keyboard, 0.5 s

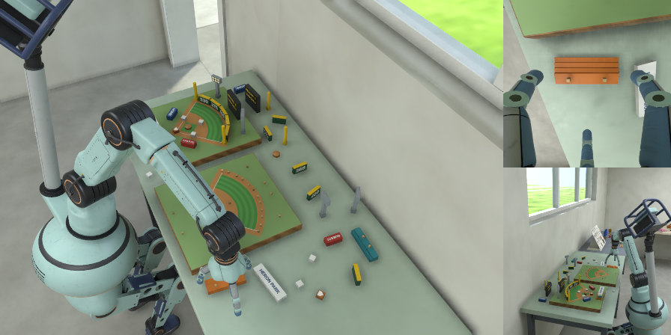R -71 1104 583, 0 100 0, 98 0 -19, 141, tips 0 -79 147, 68 39 147, -68 39 147. Base. Camera 1154, -1 74 68, 100 1 0

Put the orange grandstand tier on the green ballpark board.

> a1 f22 s1 q1 l1
